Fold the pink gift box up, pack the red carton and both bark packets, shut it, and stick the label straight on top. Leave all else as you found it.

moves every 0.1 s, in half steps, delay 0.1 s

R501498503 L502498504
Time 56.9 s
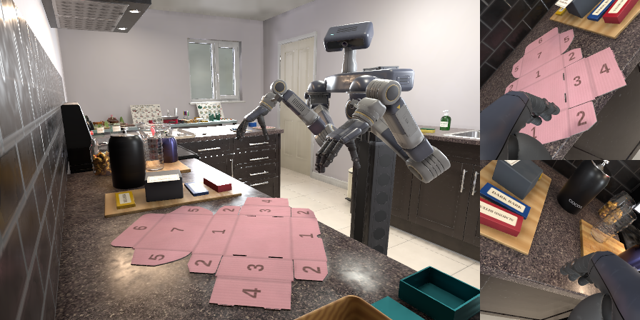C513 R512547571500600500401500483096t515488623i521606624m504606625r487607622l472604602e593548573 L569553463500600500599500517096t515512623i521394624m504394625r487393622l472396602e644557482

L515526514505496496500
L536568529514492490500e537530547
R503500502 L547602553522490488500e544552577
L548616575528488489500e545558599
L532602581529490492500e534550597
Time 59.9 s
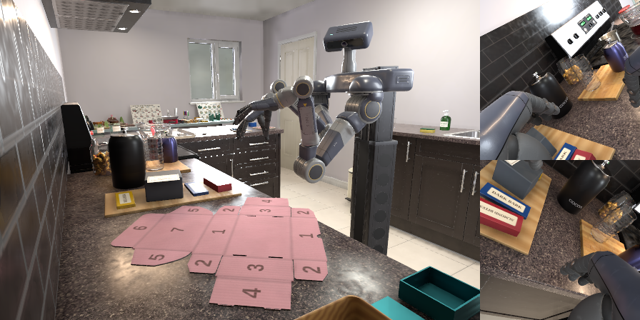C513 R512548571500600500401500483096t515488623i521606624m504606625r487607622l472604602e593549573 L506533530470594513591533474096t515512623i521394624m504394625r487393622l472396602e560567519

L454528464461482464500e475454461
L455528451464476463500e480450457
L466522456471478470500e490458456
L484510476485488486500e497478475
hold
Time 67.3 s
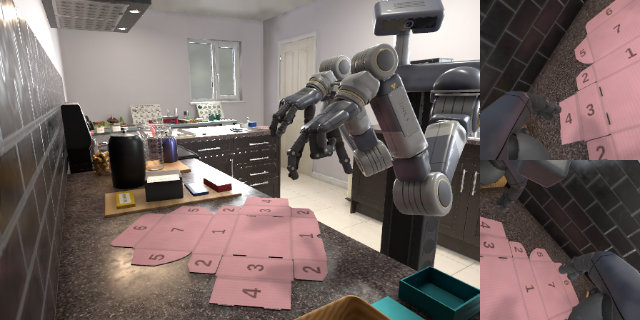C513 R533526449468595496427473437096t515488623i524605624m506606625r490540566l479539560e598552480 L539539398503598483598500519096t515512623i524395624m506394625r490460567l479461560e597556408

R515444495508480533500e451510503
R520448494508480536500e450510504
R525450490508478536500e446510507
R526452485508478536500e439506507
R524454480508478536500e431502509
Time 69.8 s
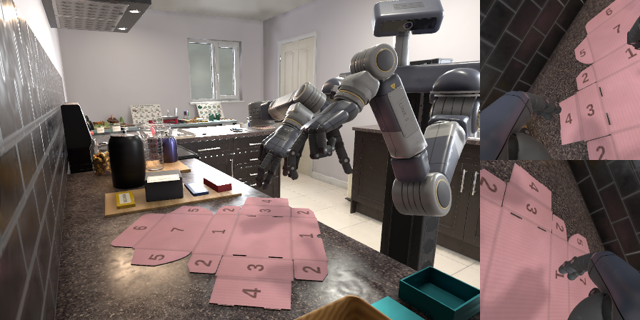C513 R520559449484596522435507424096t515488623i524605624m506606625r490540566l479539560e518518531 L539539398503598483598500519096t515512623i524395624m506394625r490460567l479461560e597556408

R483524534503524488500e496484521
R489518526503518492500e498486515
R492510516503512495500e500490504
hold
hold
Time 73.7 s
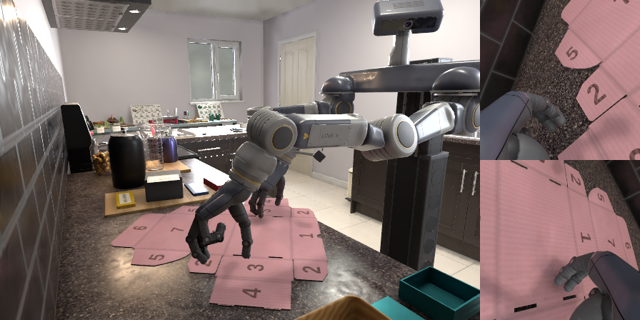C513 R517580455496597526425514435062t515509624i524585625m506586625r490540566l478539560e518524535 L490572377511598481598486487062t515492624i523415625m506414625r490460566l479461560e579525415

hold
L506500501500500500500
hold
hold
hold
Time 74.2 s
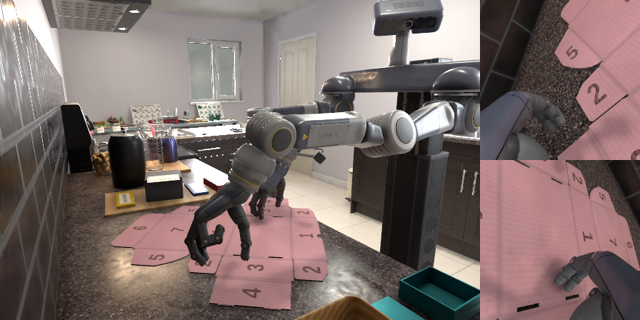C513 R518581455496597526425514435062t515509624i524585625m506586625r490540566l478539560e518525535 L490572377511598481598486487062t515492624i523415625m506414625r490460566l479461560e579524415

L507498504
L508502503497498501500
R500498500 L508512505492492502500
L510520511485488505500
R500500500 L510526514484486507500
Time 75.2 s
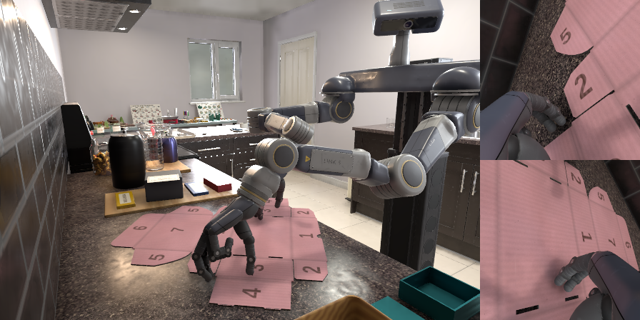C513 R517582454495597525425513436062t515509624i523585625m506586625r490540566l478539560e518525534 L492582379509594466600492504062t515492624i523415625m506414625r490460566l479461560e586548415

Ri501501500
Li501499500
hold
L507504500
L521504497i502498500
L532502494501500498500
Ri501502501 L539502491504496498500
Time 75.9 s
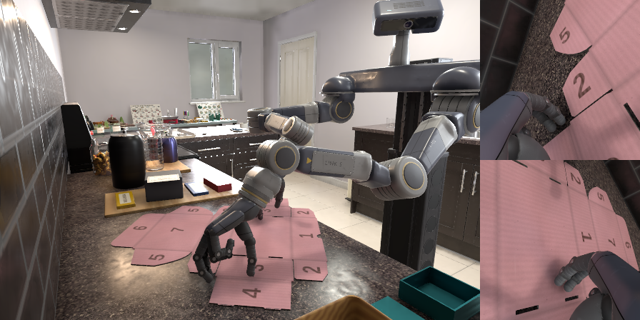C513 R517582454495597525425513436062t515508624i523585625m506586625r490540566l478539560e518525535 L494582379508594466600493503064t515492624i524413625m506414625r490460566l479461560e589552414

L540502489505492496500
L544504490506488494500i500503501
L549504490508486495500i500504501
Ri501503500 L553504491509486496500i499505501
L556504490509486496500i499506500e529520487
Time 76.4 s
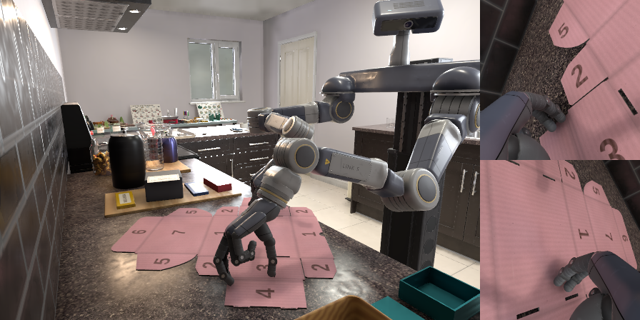C513 R517581454495597525425513435061t515508624i524584626m506586625r490540566l478539560e518525535 L505582377512595472599491512064t515492624i525411625m506414625r490460566l479461560e595558412

Ri501504500 L558504494508486495500i499506500
L559504497508484495500i499506500
Ri501505500 L559504499509484496500
L561504500509484496500i500505500
L559504504509484496500i500505500
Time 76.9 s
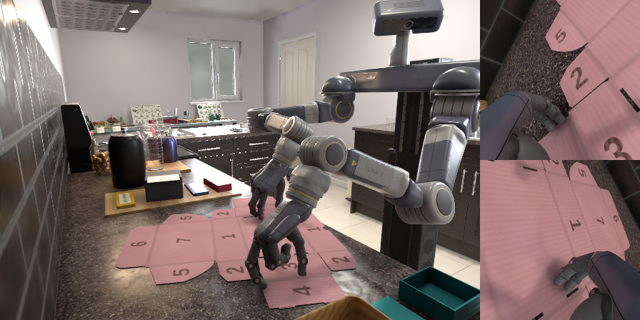C513 R517581454495597525425513435062t515508624i524584626m506586625r490540566l478539560e518525535 L520582376516597481596489525063t515492624i523414625m506414625r490460566l479461560e603565411

Ri500505499 L558504505509484496500
L556504509507484497500
L555504511505484496500
L550504515504484498500i500502500
L544504513502484497500
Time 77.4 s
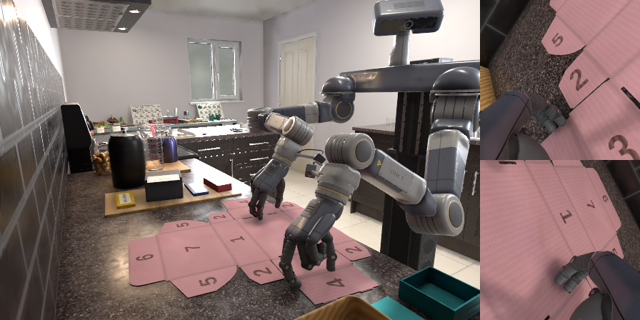C513 R517582454495597525425513435063t515508624i524587625m506586625r490540566l478539560e518525535 L534582378518598489591488539062t515492624i523416625m506414625r490460566l479461560e610572414

L535504512502486497500
Ri501502501 L527504510502490497500i501501500
Ri501501501 L519504507502494497500
L512504503
L508504503i500502501
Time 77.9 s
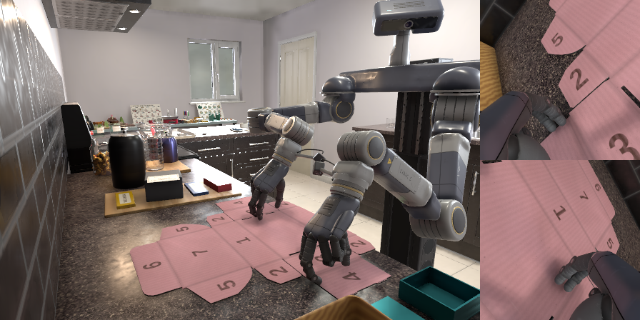C513 R517581454495597525425513435063t515508624i524587625m506586625r490540566l478539560e518525535 L541582381519598491587487547063t515492624i524415625m506414625r490460566l479461560e613574416

Ri501501500
hold
Ri501501500
R494496506 L499496502
R473472514501504498500e496478514 L486474510502506497500i499503500
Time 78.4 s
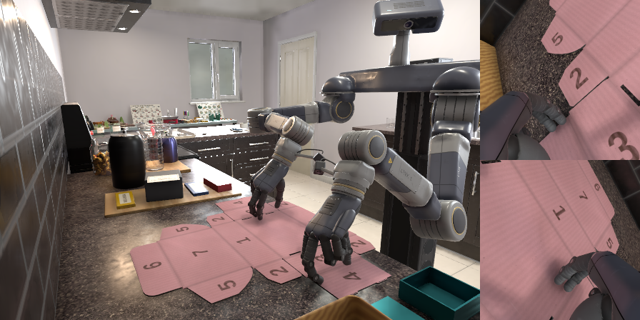C513 R517581455495597525425513435063t515508624i524587625m506586625r490540566l478539560e518525535 L541582381519598492587487547062t515492624i524415626m506414625r490460566l479461560e613574415

R452458520499510497500i500499500 L475458517503512499500
R447474524499510497500 L472470525503516502500i500499499
R447496524498510499500 L475490529504516500500i500498499
R449502522498512499500i499499500 L475498529503516499500
R449504522497512498500 L476500527502516501500
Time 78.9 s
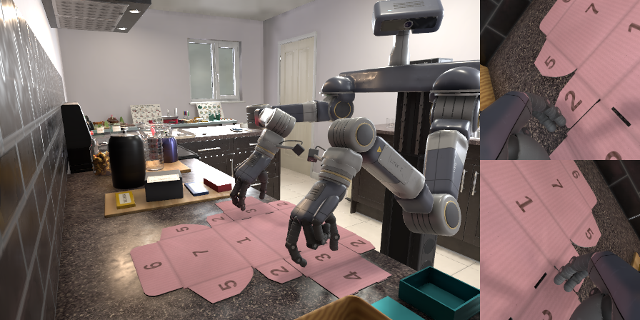C513 R503576460499597525419514443062t515508624i524586625m506586625r490540566l478539560e517522541 L534576387519598492593485535062t515492624i524415625m506414625r490460566l479461560e607570414

R449504522497510498500e499500521 L476500527503516502500
R446504523497512501500 L476498527503516502500
R447502521497512501500 L476498527503516502500
R452510520498510499500 L473498532503518502500
R463528517498508499500 L461498544506526501500
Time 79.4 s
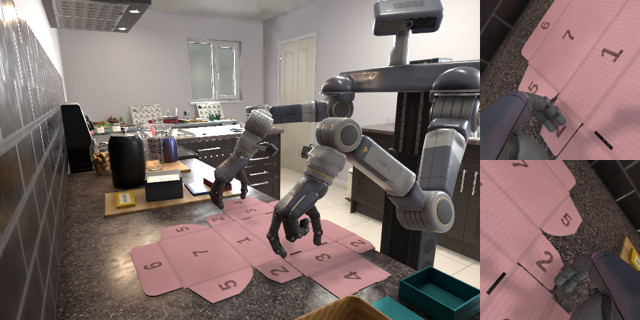C513 R490578465503597522414514451062t515508624i523585625m506586625r490540566l478539560e517523546 L527576394516598492597486521063t515492624i523415625m506414625r490460566l479461560e604568415

R475534513 L456506548506528501500
R489520507500502500500 L463520541505524503500
R499504502 L478532528503516502500
Ri500502500 L493534515
L501526506
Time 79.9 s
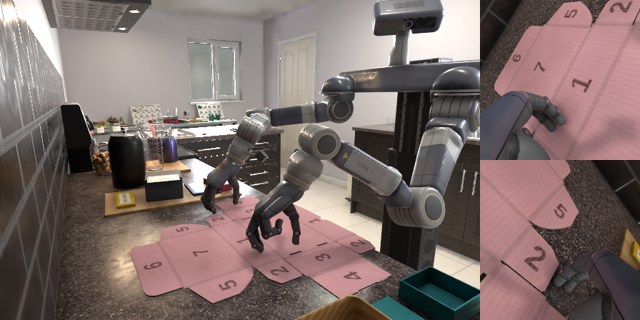C513 R485582467504598521413514453061t515508624i523584625m506586625r490540566l478539560e517526547 L518582404514599493599486501062t515492624i523415625m506414625r490460566l479461560e601568418

Ri500503500 L506514501
hold
L504514500i501499501
Ri501502500
R501504498i501503500 Li502498501
R501504494
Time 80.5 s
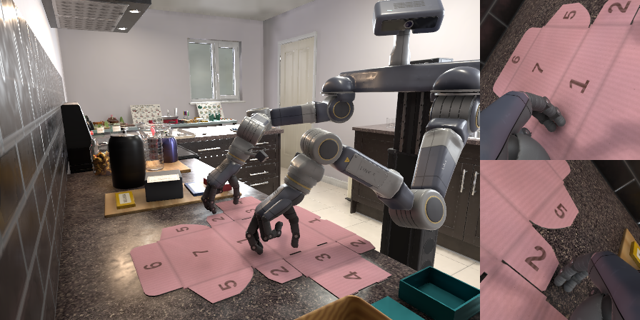C513 R485582467503598521413513453062t515508624i524584625m506586625r490540566l478539560e517526547 L518582404511599493599489501062t515492624i523416625m506414625r490460566l479461560e601569418

R505504489 Li502497501
R511504483
R512500484497500498500i501504500
R507494493486500492500e500502512 Li502496500
R505484496478502486500
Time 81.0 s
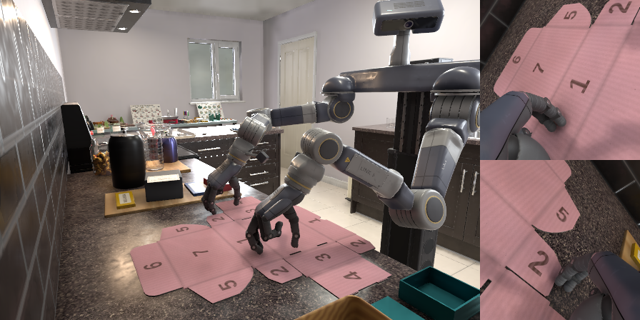C513 R486582465504598520412513454062t515508624i522586625m506586625r490540566l478539560e517527547 L517582404511599493599489501062t515492624i523417626m506414625r490460566l479461560e601569418

R505474496473502486500i503503500 Li502495500
R509470494472502485500i504502500 L506514501501502494500i502494500
R510468487473500486500
R513466480480494487500 Li502494500
R517466473485482490500i505502501
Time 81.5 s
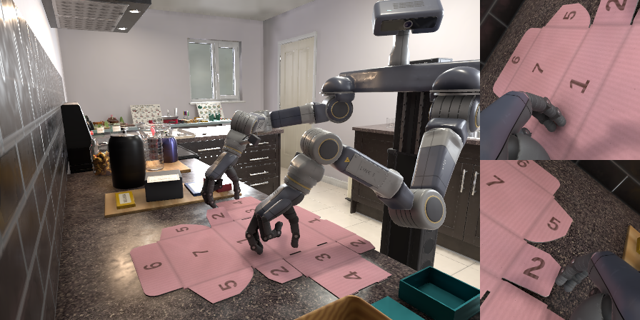C513 R486576464517599497412513454062t515508624i522586625m506586625r490540566l478539560e518530555 L518582404511599493599489501062t515492624i523416625m506414625r490460566l479461560e602569418

R518468467488470493500i505502501 Li503494500
R520476461489466491500i506502501e498498485
R522488457490464489500 L503514502i503494500
R524504458493464489500 Li503494500
R524518458498466492500i503504500 Li503494500
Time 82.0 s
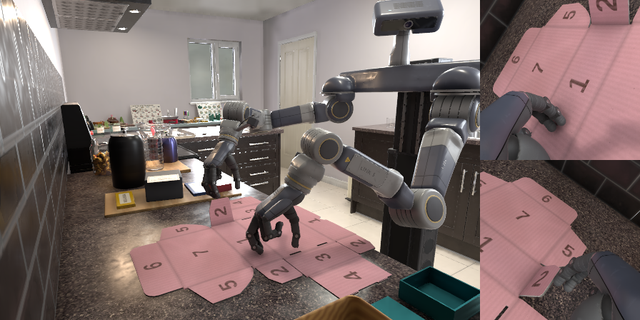C513 R488567456524597490427511432062t515508624i526585626m506586625r490540566l478539560e518530552 L518582404511599493599489501062t515492624i524415625m506414625r490460566l479461560e601569418

R522530462509468501500i501502500
R522536464517474511500i498500500
R523522460518480521500i498500500
R523522463517486525500i499499500
R524528465517490525500i498499500e502482454 Li501492500
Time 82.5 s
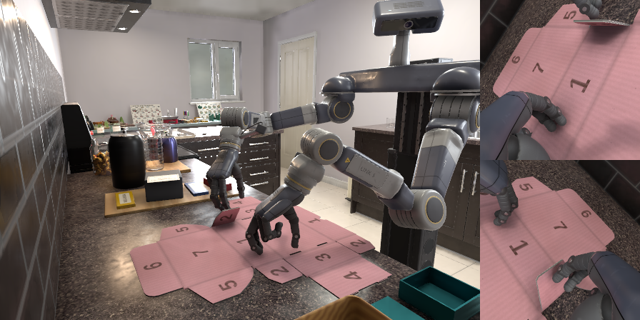C513 R493573446516598505444514418063t515508624i527587626m506586625r490540566l478539560e518529539 L518582403511599493599489500062t515492624i524416625m506414625r490460566l479461560e601569418

R520530472515494521500i498499499e504486460 L508504498499498494500
R514530481509498515500i498499499e504498472 L517482480499492494500e501486484
R511526490505500508500i498500500 L527468460496484495500
R508518498 L533474450495474497500i499503500
R507514504 L534490448492468497500i498506500
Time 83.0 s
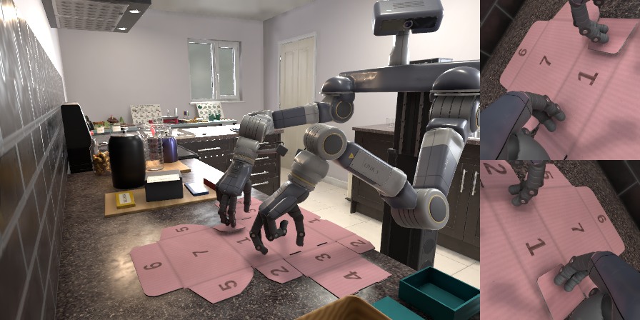C513 R496580440502599515445514418061t515508624i523584625m506586625r490540566l478539560e518528533 L521578398514599493599486509066t515492624i525408625m506414625r490460566l479461560e603567415

Ri500503500 L536500447492466497500
Ri501503500 L534500446492466497500
L532502445493466496500
Ri502503501 L531510451495470497500
L523526467496480500500
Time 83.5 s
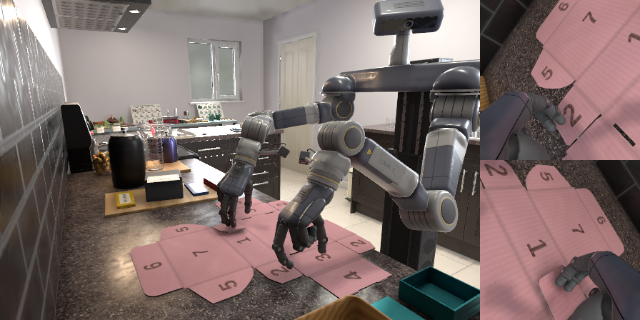C513 R497580440501599514445512418062t515508624i522584625m506586625r490540566l478539560e518528533 L530578384519598492591486538063t515492624i523414625m506414625r490460566l479461560e605568413

Ri503504501 L512532484496490500500
L500520500498496499500
L494506510
R503514502504498498500 L491506518
Ri503504500 L492502516504500500500i501500500
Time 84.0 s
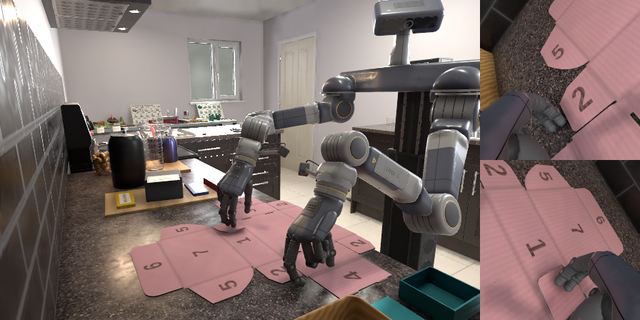C513 R497580441501599514444512418062t515508624i523584625m506586625r490540566l478539560e518528534 L532582381519598491587487548063t515492624i523415625m506414625r490460566l479461560e607570415

Ri503505500 L496494510513500506500
L500486504521500511500
Ri503506500 L500476504527498514500
Ri503507500 L499476506525498513500i503499501
Ri503507500 L497484508i504500501
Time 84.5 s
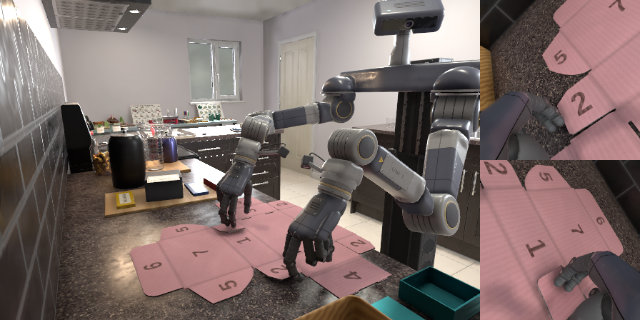C513 R496580440501599514445512418061t515508624i523583625m506586625r490540566l478539560e518528534 L532579381512599507586486549063t515492624i521415625m506414625r490460566l479461560e607569414

Ri503508500 L496494510505504503500
L495498508503504502500i505500500
hold
Ri503508500 Li505499500
L494494513503504502500i505499500
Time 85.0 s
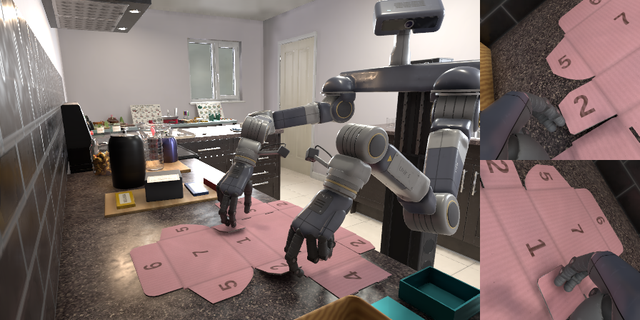C513 R496580440501599514445512418061t515508624i523584625m506586625r490540566l478539560e518528534 L532578381509599511586487549062t515492624i522415626m506414625r490460566l479461560e607569414

Ri504509500 L491482518513502506500
L488472523518508509500i505499500
L483468527515520507500
Ri504510500 L481470531511532505500i505499500
L478478536514536504500
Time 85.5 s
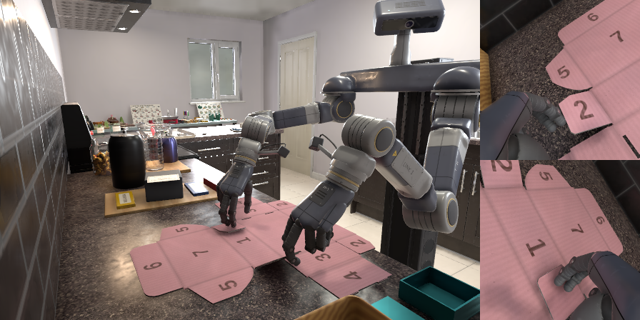C513 R496580441500599514444512418062t515508624i524584625m506586625r490540566l478539560e518528534 L530571384505598520590487542062t515492624i524415626m506414625r490460566l479461560e604565412

L475484532514534504500
L479490527514532504500i502499499
L479500527508530503500
Ri502510500 L478510531494528499500i500500499
L478518536480526497500i499500500
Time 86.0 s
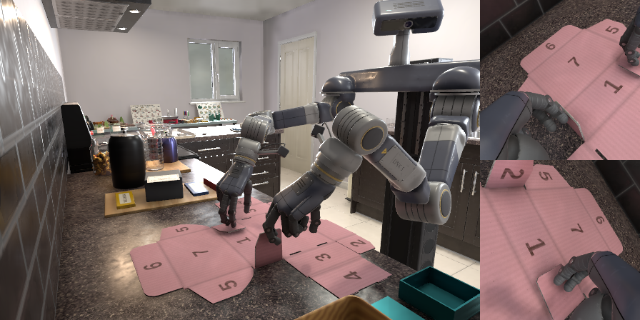C513 R496580441501599514445512418062t515508624i524585625m506586625r490540566l478539560e518528534 L524569393510596527598486512063t515492624i529414625m506414625r490460566l479461560e599561411

L478522538472520499500i498500501
L481528535469514500500
L482532533472508499500i498499501
R515504507504500498500i502510500 L486532529477504500500i497499500
R538480522504504498500 L492532521484502499500i497499500
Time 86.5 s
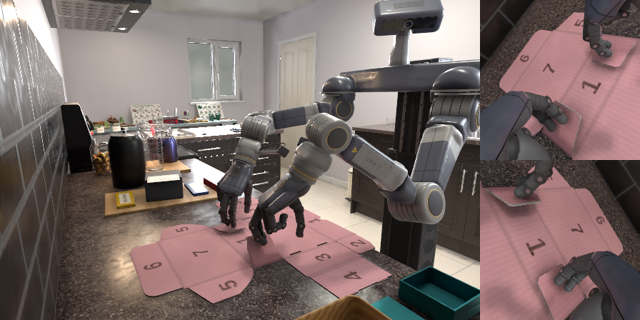C513 R497580441501599514445512418063t515508624i524586626m506586625r490540566l478539560e518528534 L519576402514599500599486501063t515492624i526415626m506414625r490460566l479461560e599565416

R555464537506506499500e493476526 L497526512490502501500
R551468543504512500500i500500499 L502514508i498499500
R547486546502514501500i499495500 L506512506498500499500i499498500
R541494544502516501500i498492500 L505512503
R536498544503516499500i498493500 L508510505i501499500
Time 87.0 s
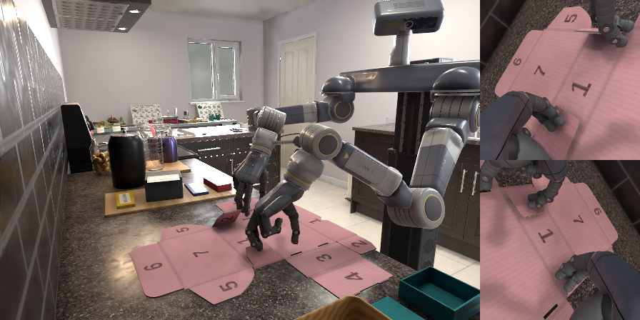C513 R508574450501599515438513422066t515508624i525593625m506586625r490540566l478539560e517525541 L518580404512599493599488501063t515492624i522415625m506414625r490460566l479461560e600568418

R535498546504516500500i499495500e498492522 L520498510e508502495
R536498548503514502500e499490525 L532486517
R536498548503514502500e499492525 L536474518i502500500
R535500550502514501500 L537472521i502500500
R529502551503514502500 L542480524498500499500
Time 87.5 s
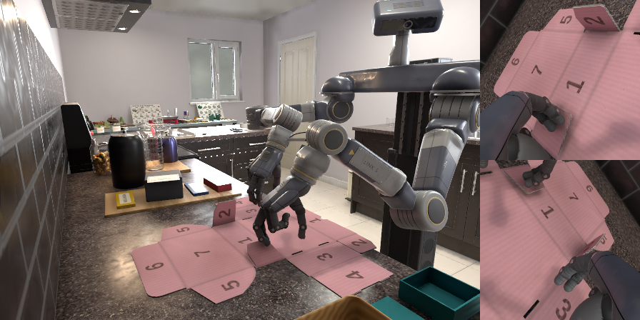C513 R518574462502598517427514433062t515508624i524585625m506586625r490540566l478539560e517523548 L523577407513599493599487501063t515492624i523414625m506414625r490460566l479461560e602569418

R526506554503514502500 L547490527i501501500
R523508554503512502500 L550494526498500499500i500501500
R523508554504512500500 L551494527
R523508554504512500500 L550496529498500499500i499500500
R523508554503512502500e504500531 L550498529
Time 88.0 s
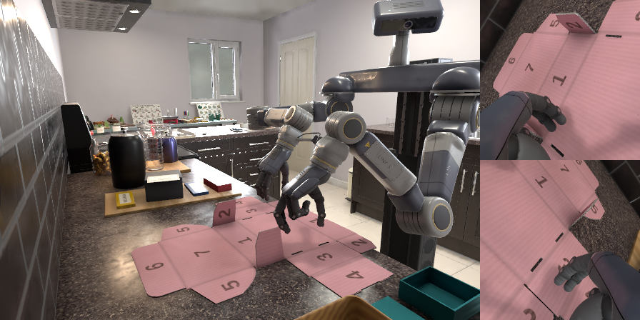C513 R525576478503598520418514444062t515508624i524585625m506586625r490540566l478539560e518525558 L537574414513599491599487501063t515492624i524414625m506414625r490460566l479461560e609575421

R523506554503512502500e504496531 L551500527
R520514550503512502500e506502525 L558502532
R515530540503510502500 L576506540
R512536526 L586514547503500499500
R508522514 L580528543506500499500
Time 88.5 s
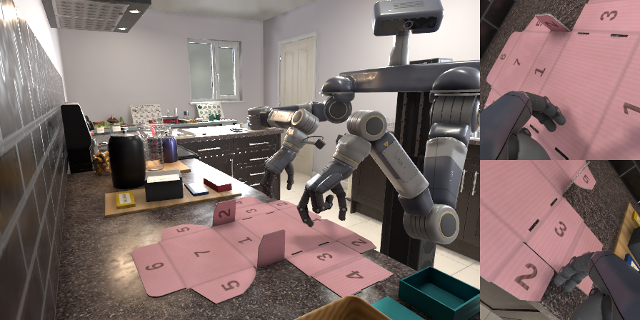C513 R530581491503598521413513453062t515508624i524585625m506586625r490540566l478539560e520527565 L554575423513599491599487501063t515492624i524414625m506414625r490460566l479461560e619583427

L558536532
L530538516
L510532506
hold
L502514501
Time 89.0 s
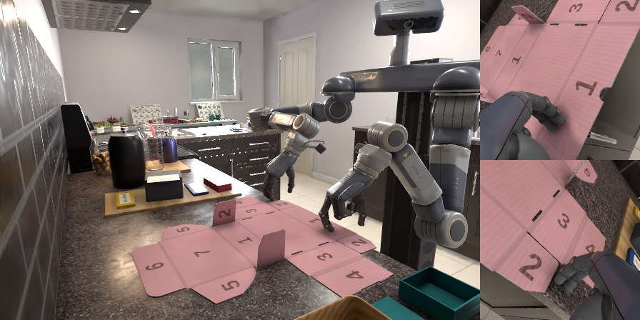C513 R531582492503598521413513453063t515508624i524586625m506586625r490540566l478539560e520527565 L564582429512599493599488501062t515492624i523415625m506414625r490460566l479461560e629589436

hold
Ri500498500 Li502499501
R503504499
R508504495 Li502498501
R512504491502498497500
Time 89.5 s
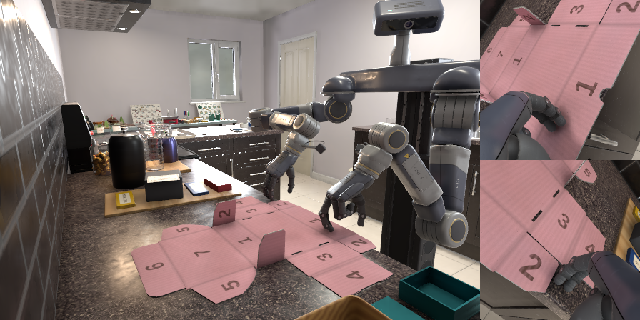C513 R531582492502598521413512453063t515508624i524586625m506586625r490540566l478539560e520528565 L564582429511599493599489501062t515492624i523416625m506414625r490460566l479461560e629589436

R516504486i500498501 Li502497501
R513500487498498496500
R508494491489500491500 Li502496501
R505484496479502485500
R505476496473502483500e523514566
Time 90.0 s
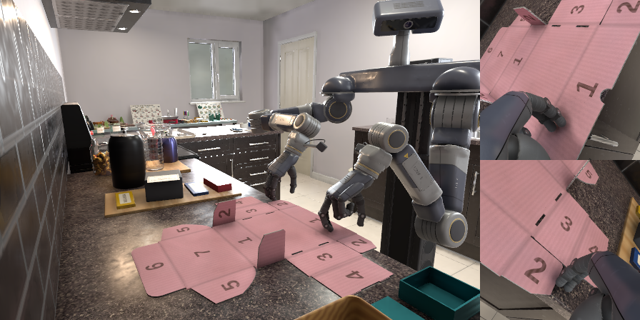C513 R532581490508599514413514454062t515508624i520585626m506586625r490540566l478539560e521530568 L563582429511599493599489501061t515492624i523417626m506414625r490460566l479461560e629589436

R507470493472500485500i504498500 Li503494500
R510468487475500487500 Li503494500
R514466481480494487500i504499499 Li503494500
R516466475485480490500i505499499 Li503493500
R517468468488470493500
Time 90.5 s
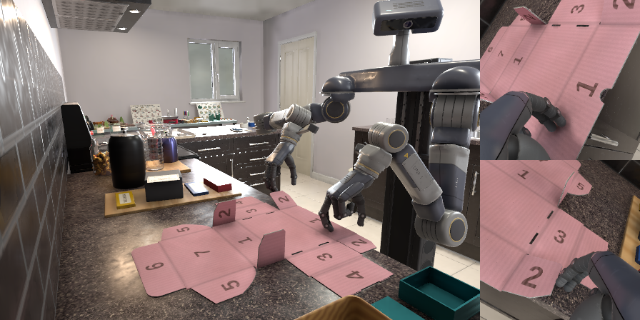C513 R534573488518598494415513449062t515508624i521584625m506586625r490540566l478539560e526533579 L564582429511599493599489502062t515492624i523416626m506414625r490460566l479461560e630589436

R518474464489466491500i505500500
R516484463490464489500i505500501e500506496 Li503493500
R512492465490466489500i503501501e500510496
R511500467494470494500e495510485
R515510465502472504500e483496459 Li502493500
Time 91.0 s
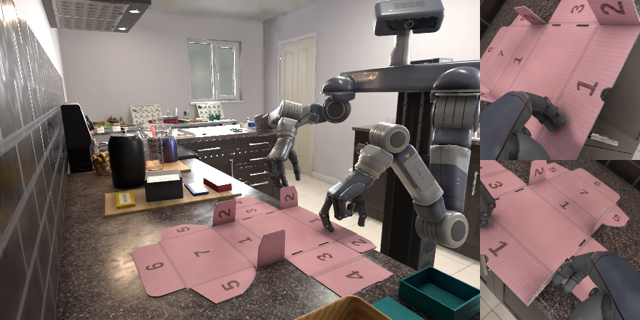C513 R538569478528596494436514425062t515508624i527585626m506586625r490540566l478539560e525535577 L564582429511599493599489502062t515492624i524415625m506414625r490460566l479461560e630589436

R520518461512474515500
R521524459517480522500i500501500
R522526462517486525500
R520528468515492526500i499501500 Li502492500
R519530474511496521500i499501500 L507506497500500493500
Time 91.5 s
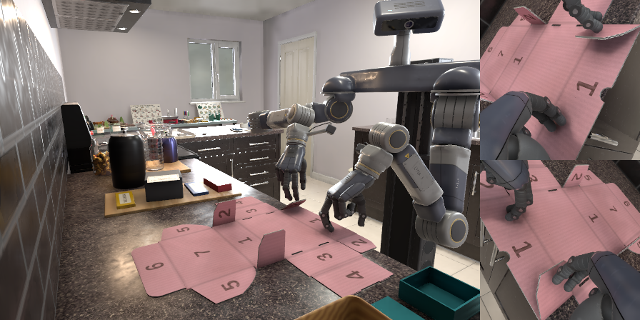C513 R542576469509599511446514417062t515508624i527585626m506586625r490540566l478539560e518529556 L564582429511599493599489501062t515492624i524415625m506414625r490460566l479461560e629589436

R513528482508498514500i498501500 L515486483500494493500
R509524489505500508500i498502500 L519468469496488495500e494480442
R509518496502500504500i498502500 L528472459495480497500i499502500e513478430
R508514503i498503500 L540490452493470496500i498506500e532486449
R507514504 L541500450493466496500i498506500e538490465
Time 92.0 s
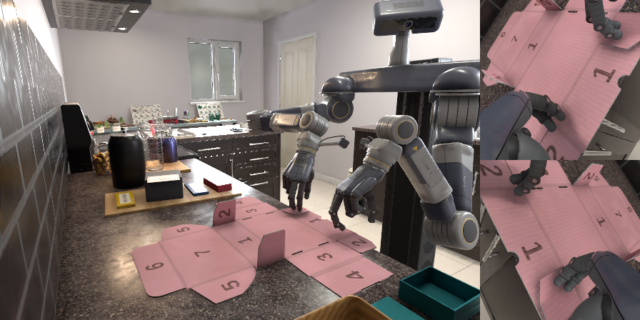C513 R544580466501599514446512417061t515508624i523584625m506586625r490540566l478539560e517529549 L570578420515599492598486517065t515492624i525411625m506414625r490460566l479461560e632585425

R504514505i500504500 L537502448492466497500e540490470
Ri501504500 L537502448494466499500e537492474
Ri502504500 L536504449494468499500i500501500e534492479
Ri502505500 L529518461495476497500e537500497
L518532478497486498500e533510523
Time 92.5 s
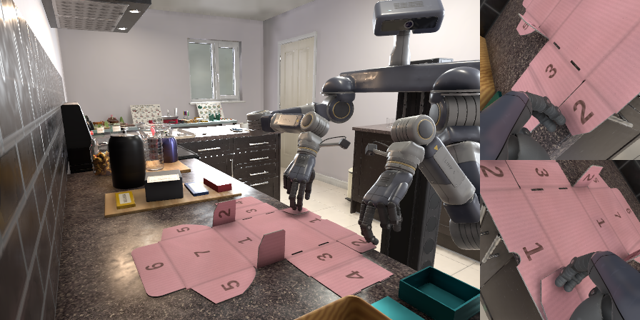C513 R544580466500599513446511417061t515508624i522584625m506586625r490540566l478539560e517529549 L580580407520598492588486545063t515492624i524414625m506414625r490460566l479461560e643584420

Ri503506501 L505526496498492499500
L497510508
L493506515
L489504517
Ri503506500 L493498512510500504500
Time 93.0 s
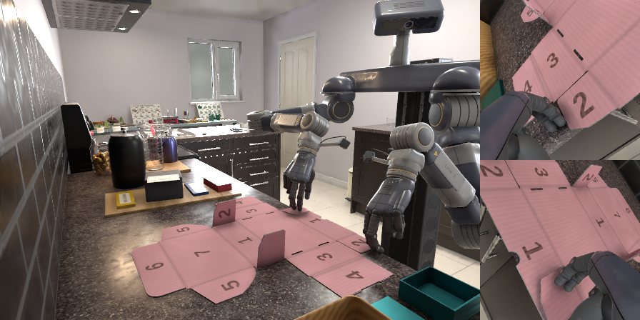C513 R544580466500599513446511417062t515508624i523584625m506586625r490540566l478539560e517529549 L580582408520598492586487550062t515492624i522416625m506414625r490460566l479461560e644585423

L498490503520500510500i503498500
Ri503508500 L500480504527500514500i503498500
L499472506528498515500i503497500
Ri504509501 L495468511527500514500i504497500
L492468516522502514500
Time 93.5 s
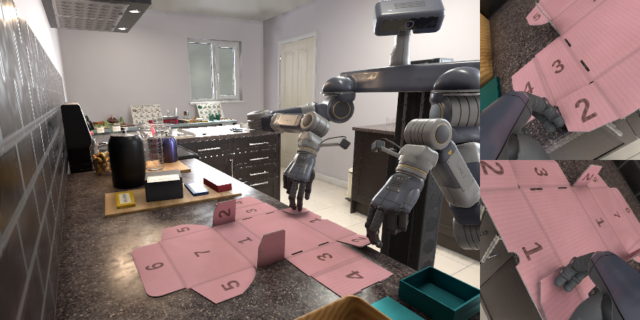C513 R544580466500599513445511417061t515508624i523583625m506586625r490540566l478539560e517529549 L580577408509599513585486550062t515492624i521415625m506414625r490460566l479461560e643585421

Ri504509500 L486466522517514511500e495482466
Ri504510500 L481466526513528506500i505497500e500472451
L478474531512534503500i505496501e499470452
Ri504510500 L475482536514536504500i506495501e500474462
Ri505511499 L474494538517538503500i506494501e502480471
